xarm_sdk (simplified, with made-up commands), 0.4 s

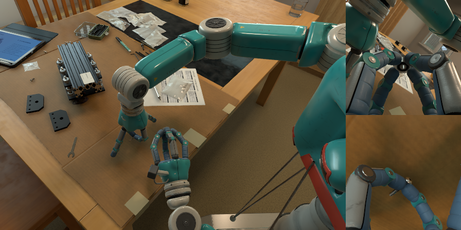R 567 -230 15, 0 0 -100, -75 66 0, 0, tips 0 -6 111, 88 0 115, 0 7 111, -86 0 117. L 477 -160 124, 17 -95 27, -14 25 96, 15, tips 0 11 122, 12 0 122, 0 -17 122, -16 0 122. Camera 510 206 602, -8 -67 -74, -100 5 7
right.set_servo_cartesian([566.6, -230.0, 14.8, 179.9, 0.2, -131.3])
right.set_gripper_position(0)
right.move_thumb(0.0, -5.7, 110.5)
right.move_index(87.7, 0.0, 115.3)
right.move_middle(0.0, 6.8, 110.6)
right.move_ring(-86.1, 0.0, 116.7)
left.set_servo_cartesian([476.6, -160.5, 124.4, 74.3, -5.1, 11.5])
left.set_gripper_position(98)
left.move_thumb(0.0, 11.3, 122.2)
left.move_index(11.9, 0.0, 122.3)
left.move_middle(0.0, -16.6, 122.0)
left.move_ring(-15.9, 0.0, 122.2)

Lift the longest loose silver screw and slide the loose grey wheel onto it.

right.set_servo_cartesian([563.5, -253.8, 68.1, 183.2, 0.6, -121.9])
right.set_gripper_position(3)
right.move_thumb(0.0, -2.7, 108.3)
right.move_index(86.4, 0.0, 116.0)
right.move_middle(0.0, 1.8, 107.3)
right.move_ring(-90.6, 0.0, 113.0)
left.set_servo_cartesian([476.4, -160.5, 124.5, 74.3, -5.1, 11.5])
left.set_gripper_position(4)
left.move_thumb(1.0, 3.9, 118.1)
left.move_index(0.9, -1.0, 117.3)
left.move_middle(4.0, -4.2, 115.9)
left.move_ring(-2.6, -2.0, 115.5)
